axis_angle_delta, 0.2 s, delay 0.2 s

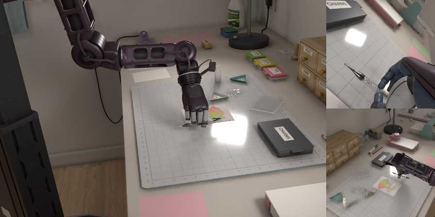R 241 -436 28, 4 3 -100, -66 -75 -5, 2, tips 14 28 90, 15 48 92, 5 36 59, -8 34 53, -18 34 48. Camera -524 -959 544, 68 58 -44, 62 -78 -8

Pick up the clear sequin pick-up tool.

position: 9.6 0.8 3.5; rotation: 0.07 -0.23 0.97 26.7; gripper: 0.0; thumb: 0.0 0.1 -0.1; index: 0.0 -0.1 0.0; middle: 0.0 0.0 0.1; ring: 0.0 0.0 0.0; little: 0.0 0.0 0.0
